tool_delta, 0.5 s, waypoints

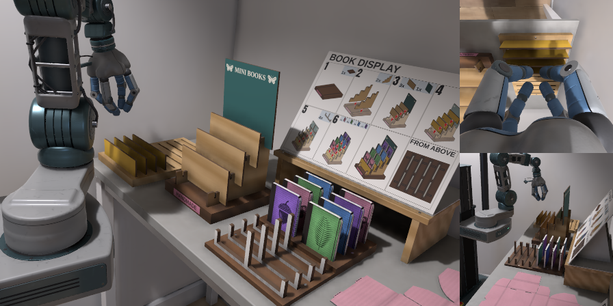R -283 298 1053, 17 97 14, 8 -16 98, 23, tips 0 -21 157, 21 0 157, 0 21 157, -21 0 157. Base. Camera 492, 3 36 93, 100 -8 0

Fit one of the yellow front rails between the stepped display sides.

R519481614500500500499t500500500i499500500m500500500r500500500 B500500500
